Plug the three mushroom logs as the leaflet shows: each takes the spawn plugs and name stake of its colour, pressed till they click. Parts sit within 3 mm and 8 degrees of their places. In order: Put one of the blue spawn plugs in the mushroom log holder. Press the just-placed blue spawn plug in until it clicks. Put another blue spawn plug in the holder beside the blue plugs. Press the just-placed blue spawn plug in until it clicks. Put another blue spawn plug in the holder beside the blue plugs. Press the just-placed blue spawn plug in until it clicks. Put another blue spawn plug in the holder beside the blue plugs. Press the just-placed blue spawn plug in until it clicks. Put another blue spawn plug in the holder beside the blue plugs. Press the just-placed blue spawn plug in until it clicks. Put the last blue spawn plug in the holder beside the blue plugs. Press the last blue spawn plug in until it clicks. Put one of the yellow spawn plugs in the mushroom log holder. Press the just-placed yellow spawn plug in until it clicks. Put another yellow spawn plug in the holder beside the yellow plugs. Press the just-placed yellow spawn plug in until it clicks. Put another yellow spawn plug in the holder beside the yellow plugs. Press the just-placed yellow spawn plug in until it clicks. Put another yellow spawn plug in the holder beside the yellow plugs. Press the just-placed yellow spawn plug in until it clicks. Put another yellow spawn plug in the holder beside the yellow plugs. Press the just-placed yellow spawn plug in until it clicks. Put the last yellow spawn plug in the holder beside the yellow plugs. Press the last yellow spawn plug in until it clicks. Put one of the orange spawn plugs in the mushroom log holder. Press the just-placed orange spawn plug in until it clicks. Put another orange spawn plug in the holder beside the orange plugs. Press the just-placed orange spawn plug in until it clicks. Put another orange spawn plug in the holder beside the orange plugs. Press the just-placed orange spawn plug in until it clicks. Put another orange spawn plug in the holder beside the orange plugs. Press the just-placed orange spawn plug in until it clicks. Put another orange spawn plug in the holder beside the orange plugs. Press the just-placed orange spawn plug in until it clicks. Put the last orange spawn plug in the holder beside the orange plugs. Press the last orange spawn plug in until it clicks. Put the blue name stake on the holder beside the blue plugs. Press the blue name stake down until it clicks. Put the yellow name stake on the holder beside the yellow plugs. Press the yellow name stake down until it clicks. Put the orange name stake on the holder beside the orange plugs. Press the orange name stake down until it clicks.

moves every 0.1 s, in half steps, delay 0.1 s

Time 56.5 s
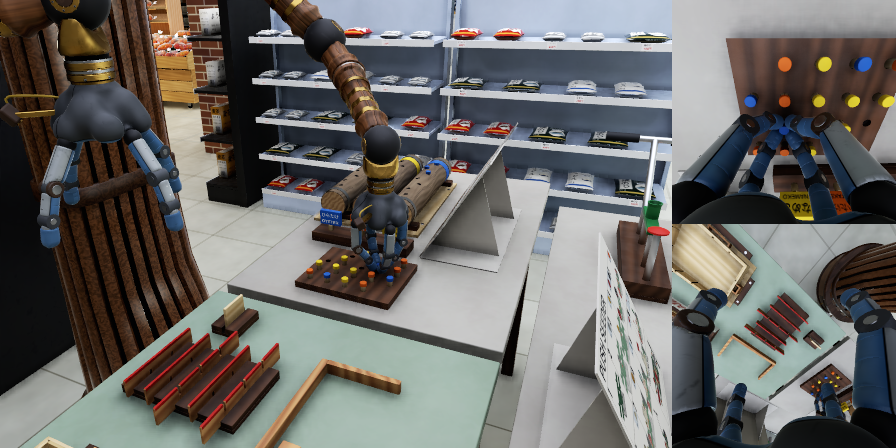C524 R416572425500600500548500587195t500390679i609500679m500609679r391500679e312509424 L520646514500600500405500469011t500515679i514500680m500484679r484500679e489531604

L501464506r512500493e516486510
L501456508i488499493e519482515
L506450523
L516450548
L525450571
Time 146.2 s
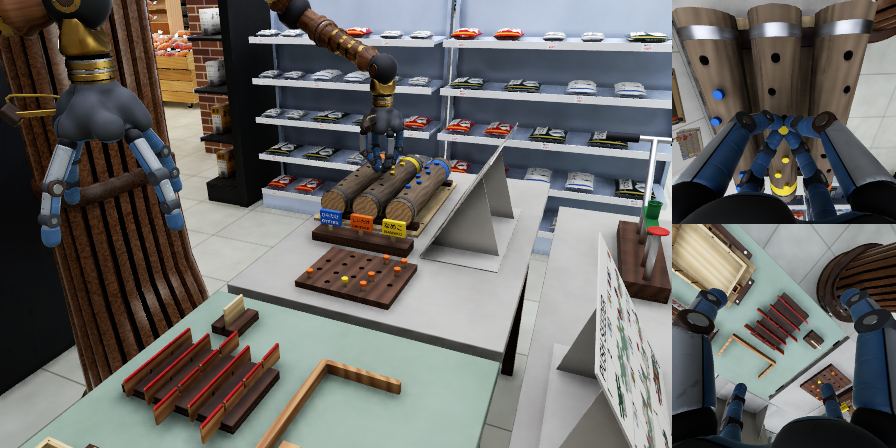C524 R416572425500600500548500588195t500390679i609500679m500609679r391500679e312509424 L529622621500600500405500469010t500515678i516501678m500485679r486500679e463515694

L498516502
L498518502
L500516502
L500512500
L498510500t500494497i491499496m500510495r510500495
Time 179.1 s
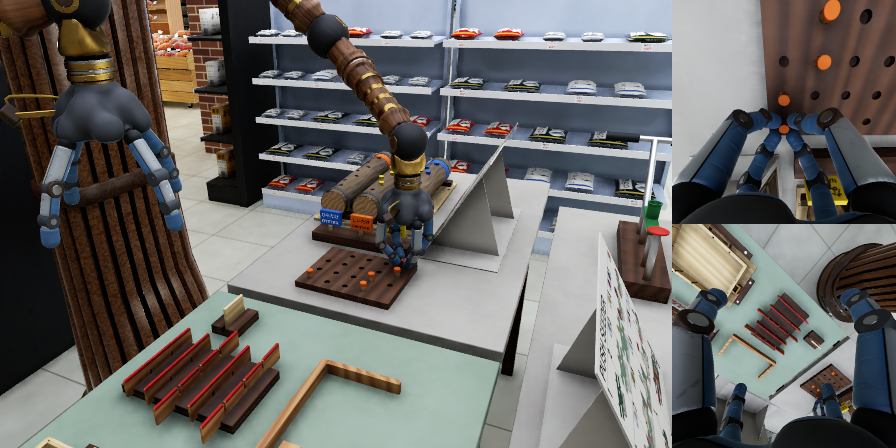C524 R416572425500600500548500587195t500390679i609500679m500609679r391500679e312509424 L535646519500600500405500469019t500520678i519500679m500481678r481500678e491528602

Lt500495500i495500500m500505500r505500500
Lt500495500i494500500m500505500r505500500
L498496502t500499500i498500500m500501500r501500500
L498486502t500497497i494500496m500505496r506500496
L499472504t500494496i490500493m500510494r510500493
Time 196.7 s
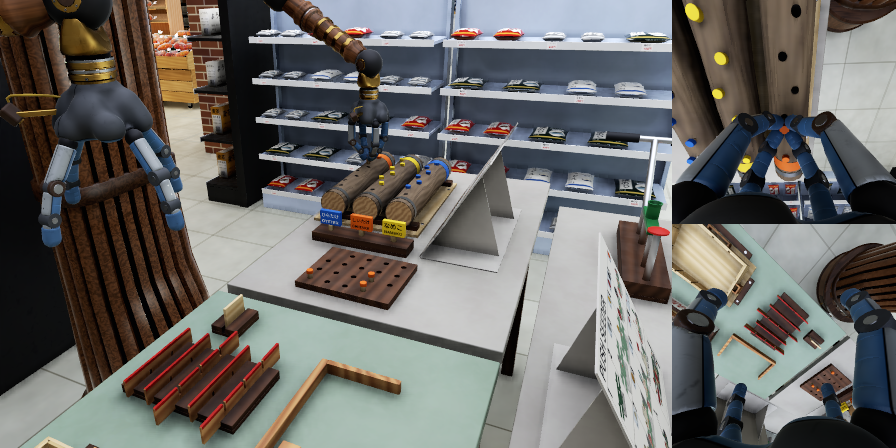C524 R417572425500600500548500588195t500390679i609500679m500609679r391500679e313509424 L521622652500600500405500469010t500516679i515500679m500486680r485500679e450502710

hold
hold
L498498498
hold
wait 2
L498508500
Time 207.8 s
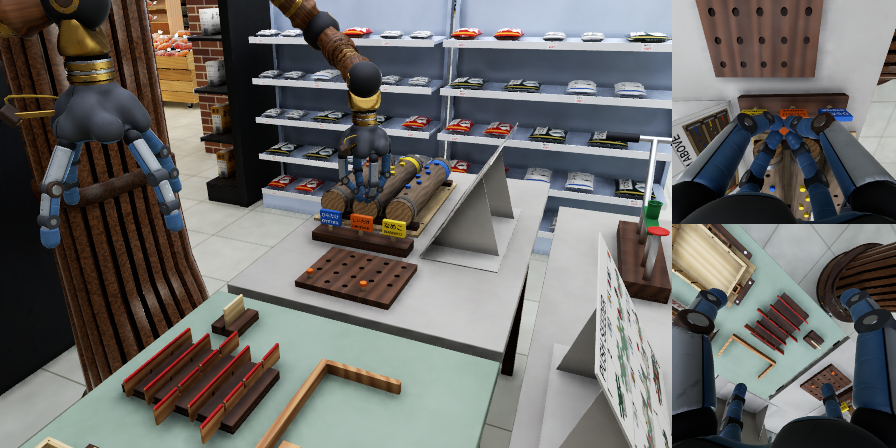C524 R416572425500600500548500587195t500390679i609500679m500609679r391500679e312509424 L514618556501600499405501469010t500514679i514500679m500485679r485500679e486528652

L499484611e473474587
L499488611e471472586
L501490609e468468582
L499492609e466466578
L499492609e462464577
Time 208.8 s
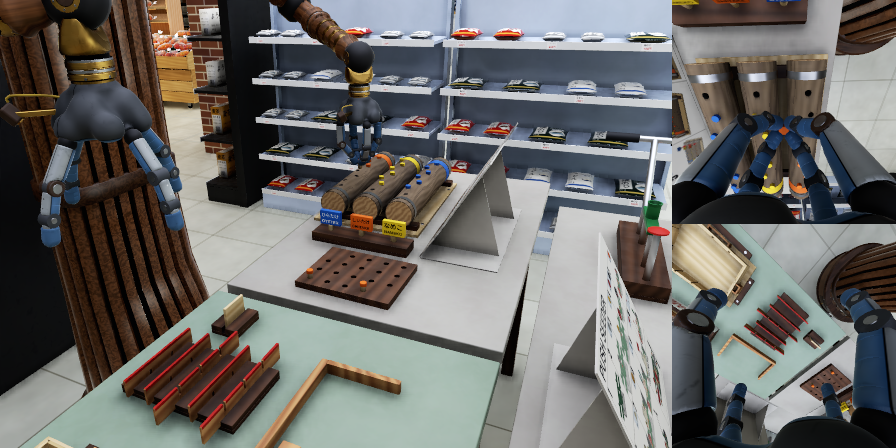C524 R416572425500600500548500587195t500390679i609500679m500609679r391500679e312509424 L512613617500600500405500469010t500514679i514500679m500485679r485500679e460508701

L500506603
L497514598
L497524583e468478527
L497530559
L497532535
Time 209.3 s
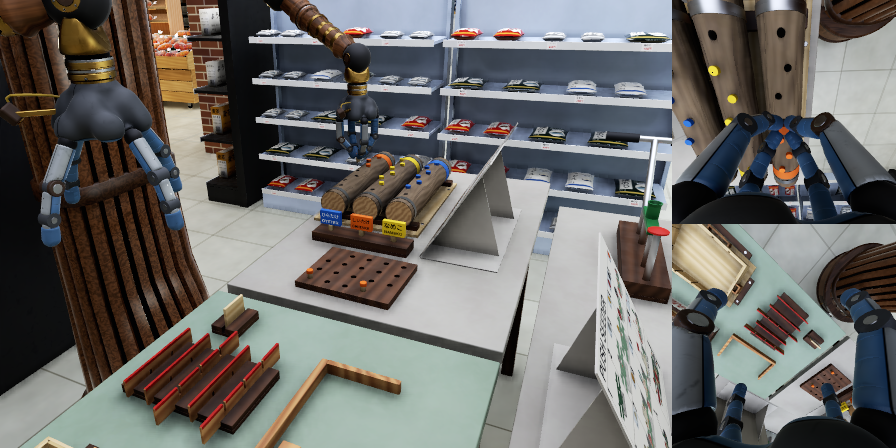C524 R416572425500600500548500587195t500390679i609500679m500609679r391500679e312509424 L512617640500600500405500469010t500514679i514500679m500485679r485500679e450502710

L498526514
L498514502
L498504500
hold
hold
hold
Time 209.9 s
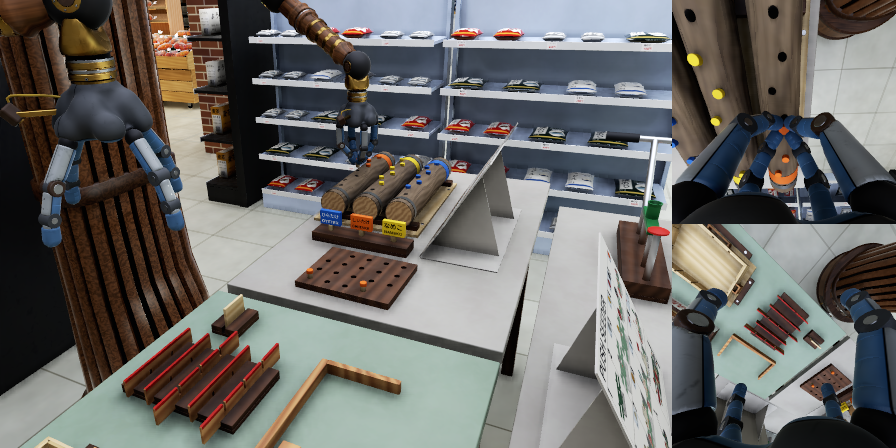C524 R417572425500600500548500588195t500390679i609500679m500609679r391500679e313509424 L512622643500600500405500469010t500514679i514500679m500485679r485500679e448503710

hold
hold
L498500498
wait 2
L498498500
hold
L498500500
L498508500
L498516500
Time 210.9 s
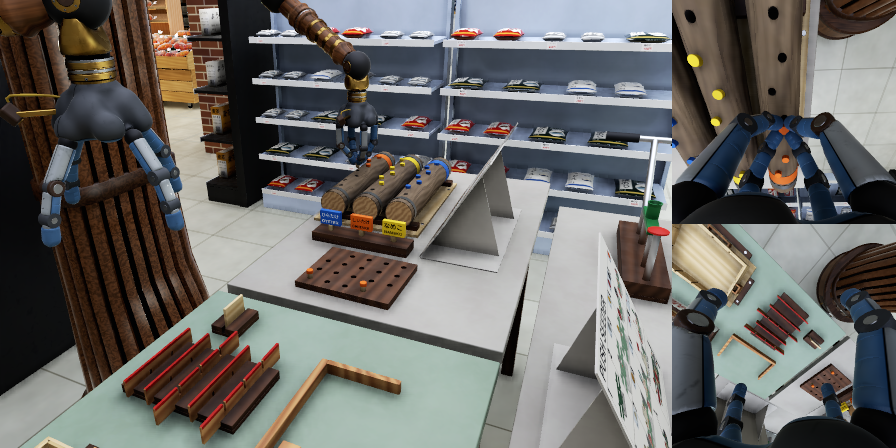C524 R416572425500600500548500587195t500390679i609500679m500609679r391500679e313509424 L512622643500600500405500469010t500514679i514500679m500485679r485500679e449503710

L498518500
L498516500
L498512500
L498510500
L500508500
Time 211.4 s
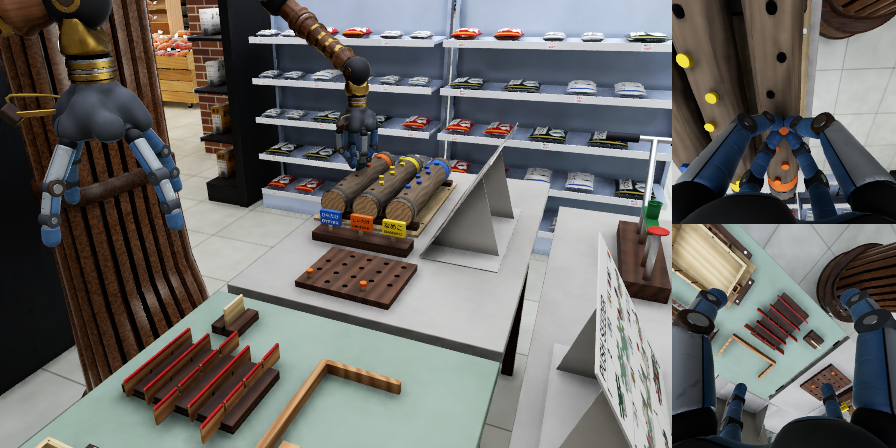C524 R416572425500600500548500588195t500390679i609500679m500609679r391500679e313509424 L512627643500600500405500469010t500514679i514500678m500485679r485500679e449506708

hold
Li489501494m499512494r512500493
hold
L498500500t500494497i492501496m500509496r509500495
L498498500t500498499i497500499m500503499r503500499
L498496500t500501500i501500500m500499500r499500500
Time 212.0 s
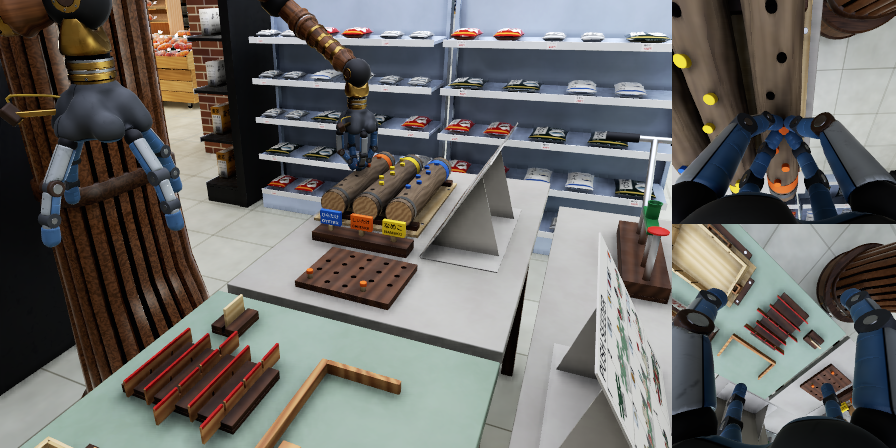C524 R416572425500600500548500587195t500390679i609500679m500609679r391500679e313509424 L512627643500600500405500469010t500514679i515500679m500484679r485500678e449506708

L498492500t500501500r499500500
L498488500t500502499i502500499m500498499r498500499
L498482500t500502499i502500499m500498499r498500499
L498480500t500496500i497500500m500501499r501500500
L498482500t500496501m500501500r499500501
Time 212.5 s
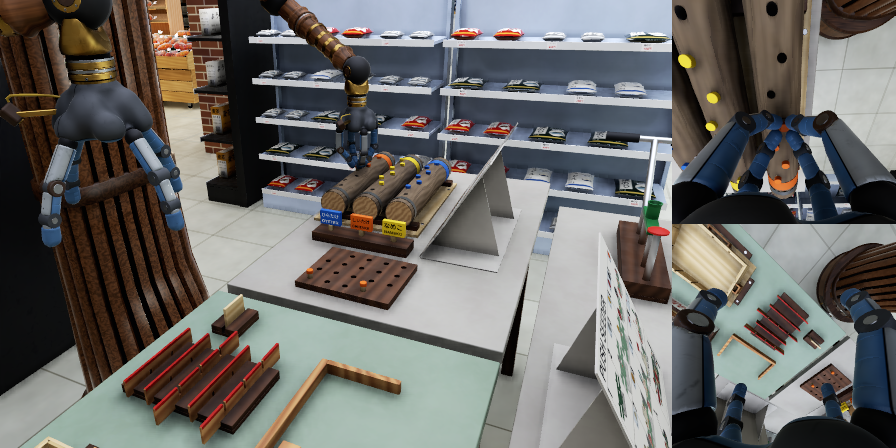C524 R417572425500600500548500587195t500390679i609500679m500609679r391500679e313509424 L512624643500600500405500469015t500517678i517500678m500482679r482500678e448505709

L498488500t500496500m500500501
Lt500495500i495500500m500499500r499500500
Lt500495500i495500500r499500500
Lt500495500i494500500
L498502500t500495499i493501499
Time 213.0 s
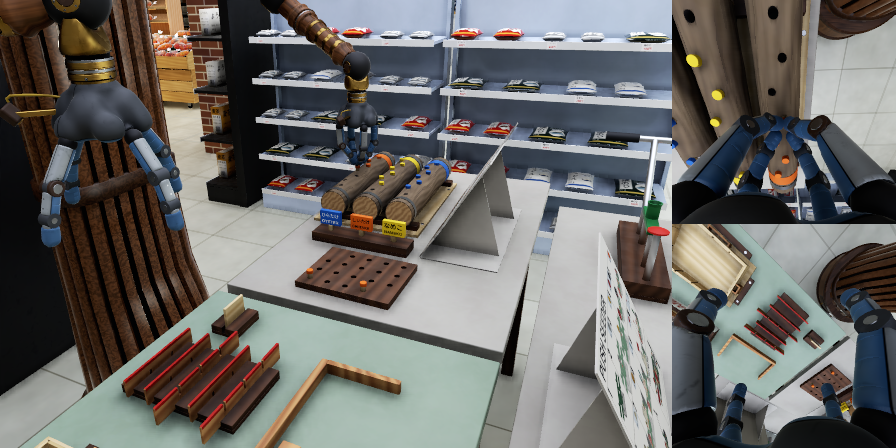C524 R417572425500600500548500587195t500390679i609500679m500609679r391500679e313509424 L512623643500600500405500469009t500511680i513499680m500482679r482500679e448504710

L498504500t500495497i493502496m500505498r506500498
L498504500t500496499i494502498m500502500r502500500
L498508500t500497499i495502498m500504500r505500500
L498512500m500503501r504500501
L498514500i495502498m500505500r505500500
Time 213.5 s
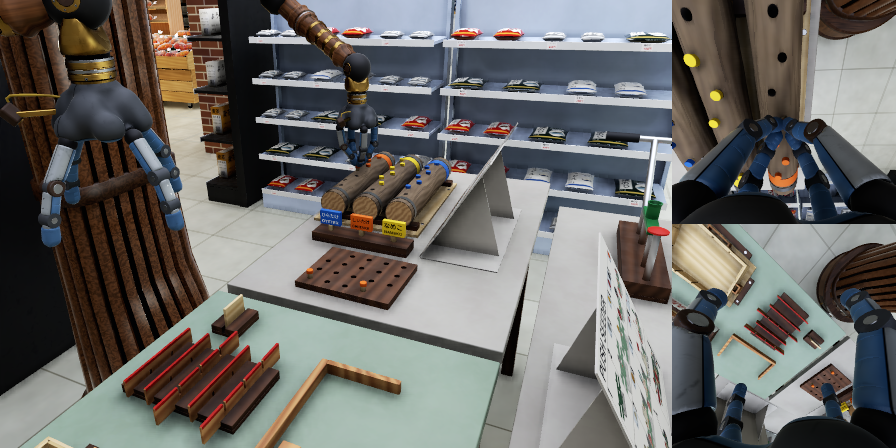C524 R416572425500600500548500587195t500390679i609500679m500609679r391500679e313509424 L512624643500600500405500469005t500509680i511498681m500484679r484500679e448505709

L498516502m500506500r506500500e507504495
L498522502m501507499r507500499
L501526504m501508499r503500499
Lt500494497i491503495m501507495r508500495
L498514502t500492496i487502493m501510493r511500493
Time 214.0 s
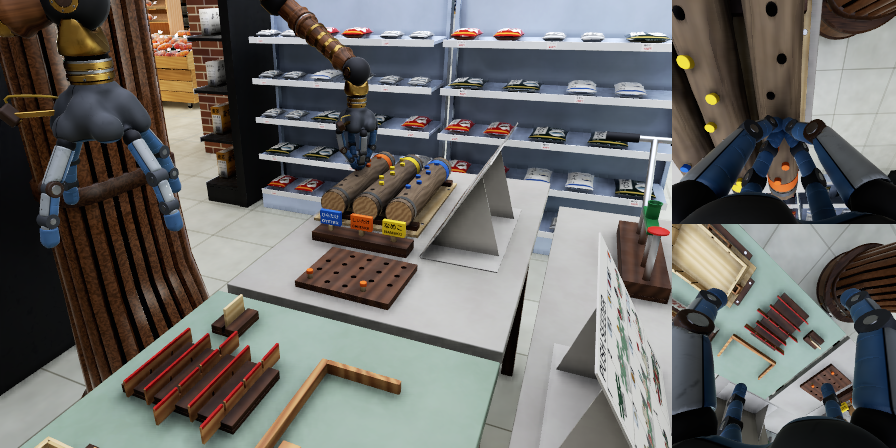C524 R416572425500600500548500588195t500390679i609500679m500609679r391500679e313509424 L512627642500600500405500469002t500508680i511498681m499487681r486500681e449506708

hold
hold
L501502504
L500490502m501509495
L499484496t500499497i494503495m501504496r505501496
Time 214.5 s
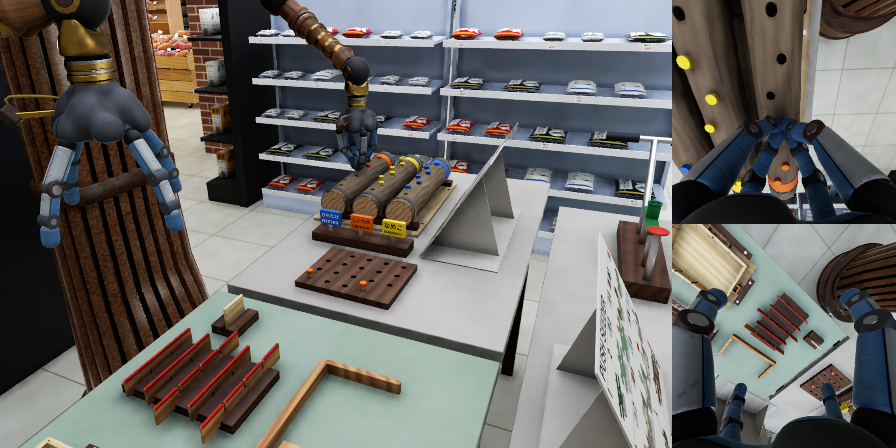C524 R416572425500600500548500587195t500390679i609500679m500609679r391500679e313509424 L512626642500600500405500469000t500508680i511497681m499488679r487499680e449506708

L496482486t500509499i505503497m501495499r496501498
L486482462t500513499i513503498m501489500r489500499
L480484434t500514500i513502499m501489501
L476484415i510500501r492500501e528524473
L473484405e535528464
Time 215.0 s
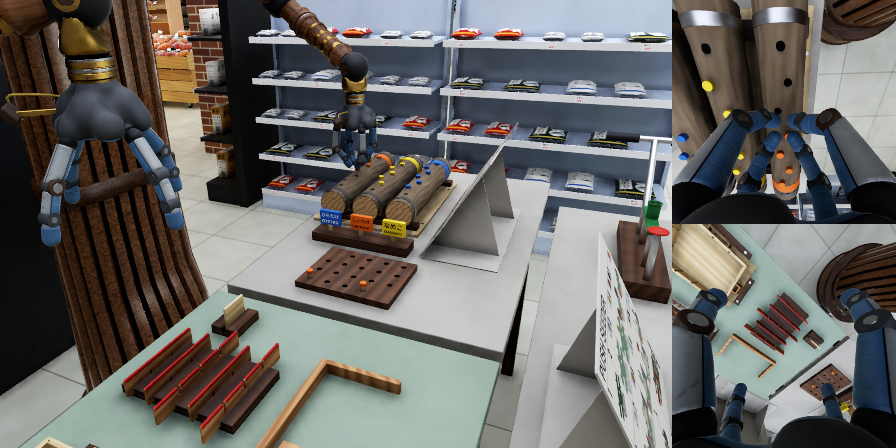C524 R416572425500600500548500587195t500390679i609500679m500609679r391500679e313509424 L509621629500600500405500469025t500523679i523500678m499478679r477500678e452508706

L472486397e534534458
L472488399e535538452
L472488399
L472488399
L472488399
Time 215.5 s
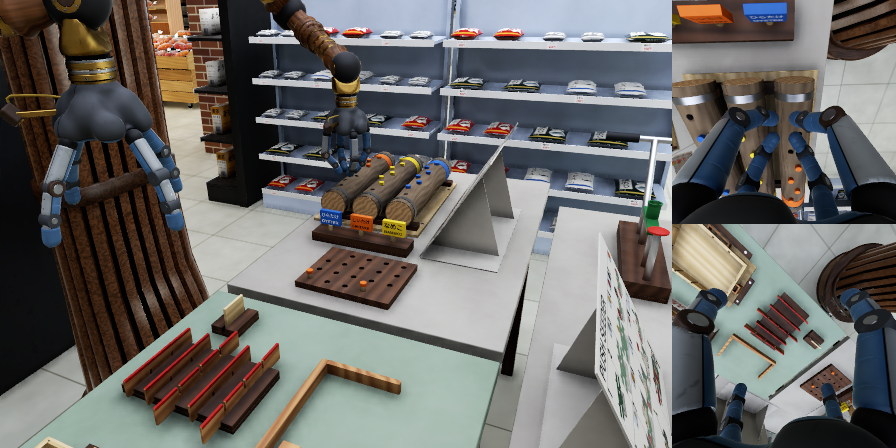C524 R417572425500600500548500588195t500390679i609500679m500609679r391500679e313509424 L502618601500600500405500469028t500524679i524500679m500476679r476500679e461519693

L472490399
L472496399e533542428
L472504399e530542422
L472512399e523544417
L472518401e517544414
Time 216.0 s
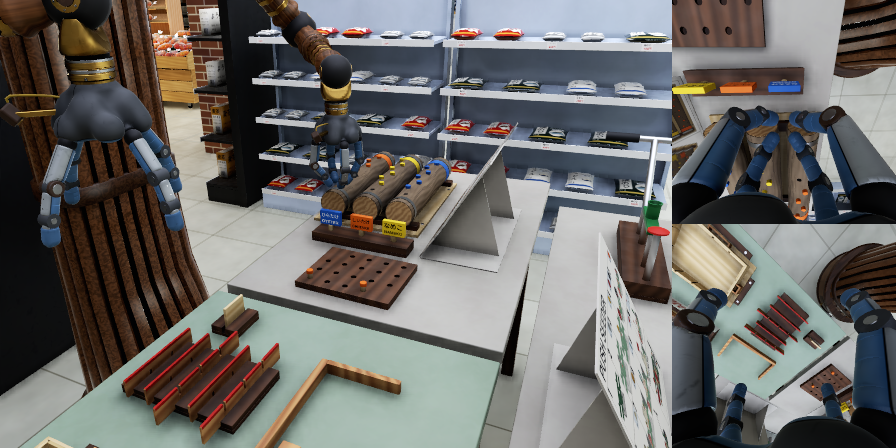C524 R416572425500600500548500587195t500390679i609500679m500609679r391500679e312509424 L496618576500600500405500469028t500524679i524500679m500476679r476500679e468528677

L472520401e513544413
L473520403e508540412
L473520403e504538408
L473520403e501534407
L472522401e499530407
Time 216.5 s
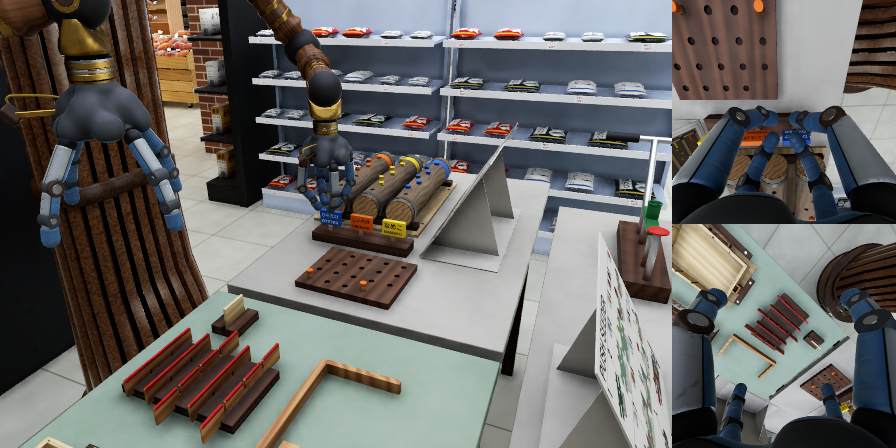C524 R416572425500600500548500587195t500390679i609500679m500609679r391500679e312509424 L489623548499600501405500469028t500524679i524500679m500476679r476500679e471540652

L474522401e497526405
L475522403e495520406
L475524405e496514408
L476526413e496508413
L480528422e498504423
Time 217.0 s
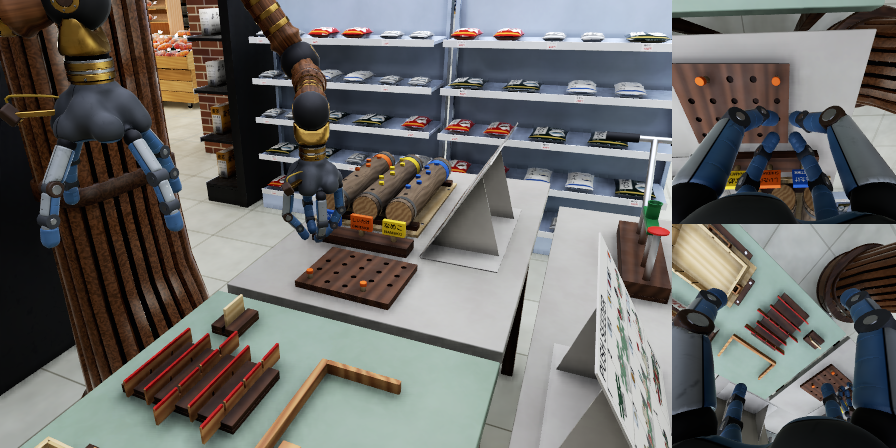C524 R416572425500600500548500587195t500390679i609500679m500609679r391500679e312509424 L482630521499600502405500469028t500524679i524500679m500476679r476500679e471546626

L487528443e497502442
L490530463e496500460
L497524482
L499518496
L503508504
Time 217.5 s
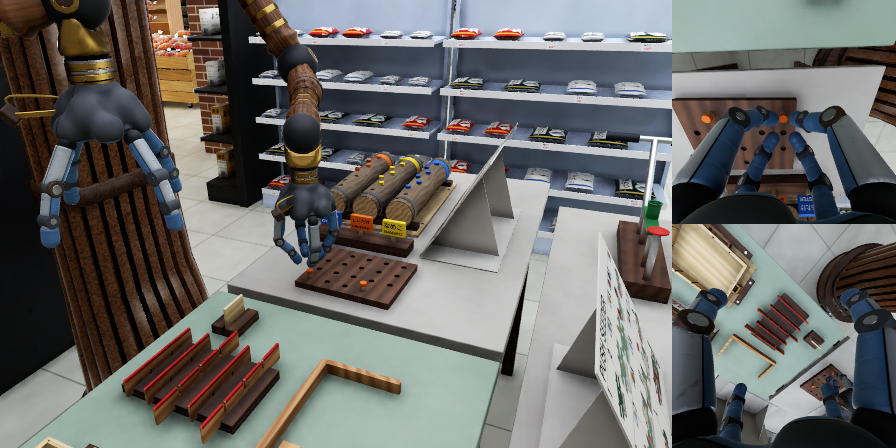C524 R416572425500600500548500588195t500390679i609500679m500609679r391500679e312509424 L479638509500600501405500469028t500524679i524500679m500476679r476500679e470546611

hold
hold
hold
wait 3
L501498504
hold
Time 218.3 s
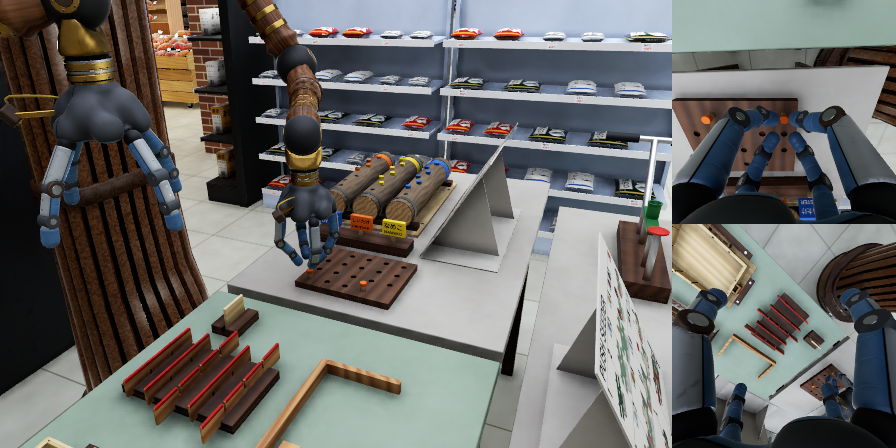C524 R416572425500600500548500587195t500390679i609500679m500609679r391500679e312509424 L479639509500600500405500469028t500524679i524500679m500476679r476500679e470547611

hold
hold
L499510504t500498499i497500499m500503499r503500499
L501522504t500495498i492500497m500508497r507500497
L501530504t500498499i498500499m500503499r502500499
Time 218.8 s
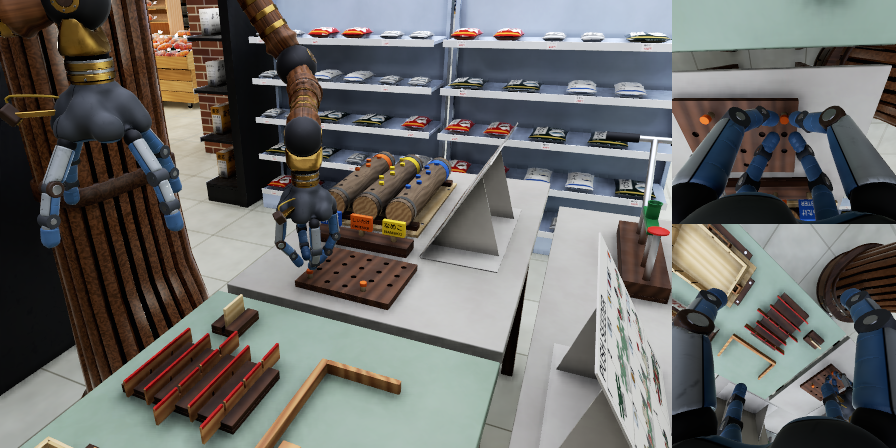C524 R416572425500600500548500587195t500390679i609500679m500609679r391500679e312509424 L479641509500600500405500469023t500522678i521500678m500479678r479500678e469547611

L501528504t500497499i495500498m500505498r505500498
L500520502t500498502i499500502m500501502r501500502
L498510502
L499504504t500497501i498500502m500502502r501500502
Lt500495500i495500500m500505500r504500500
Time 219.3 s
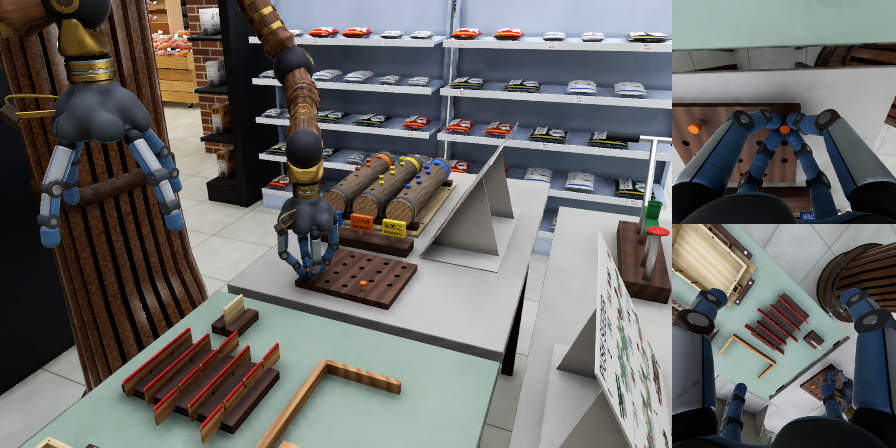C524 R416572425500600500548500587195t500390679i609500679m500609679r391500679e312509424 L480646509500600500405500469017t500519679i519500679m500482679r481500679e468548609

Lt500494500i494500500m500506500r505500500
Lt500497500i494500500m500506500r505500500
L498496502t500498498i497500498m500504498r503500498
L498486502t500494496i492500495m500508494r507500495e510494498
L500474502t500491495i488500492m501512492r511500493
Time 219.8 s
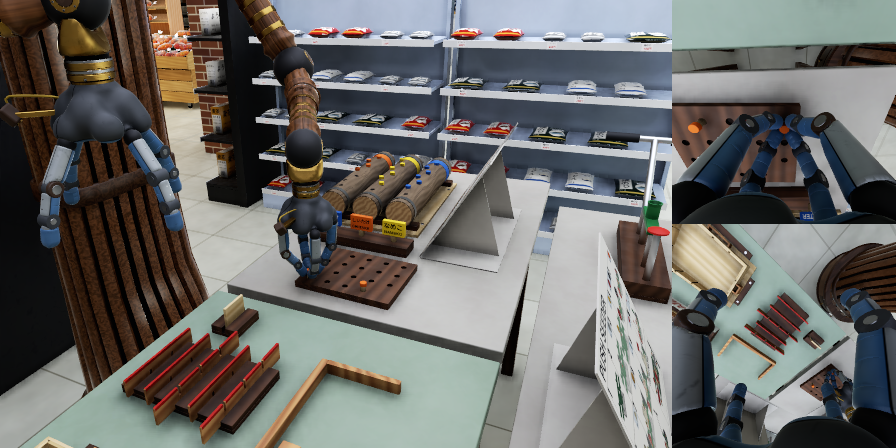C524 R416572425500600500548500587195t500390679i609500679m500609679r391500679e312509424 L479645510500600500405500469011t500516679i515500680m499485680r484500679e468548610

L501466504t500491495i487500492m501513492r512500493
L501466508i488500493
L506468523
L511470545e513494543
L517466570e525486567
